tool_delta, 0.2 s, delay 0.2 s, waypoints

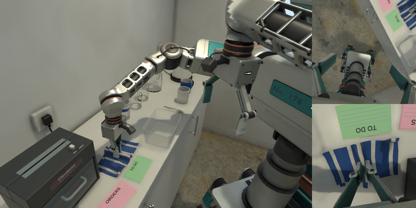R -152 633 603, 0 100 0, -33 0 -94, 8. L 190 308 438, 0 100 0, -34 0 94, 144. Camera 656, 2 53 85, 100 -3 0

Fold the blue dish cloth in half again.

R498511435500501500495 L499500500
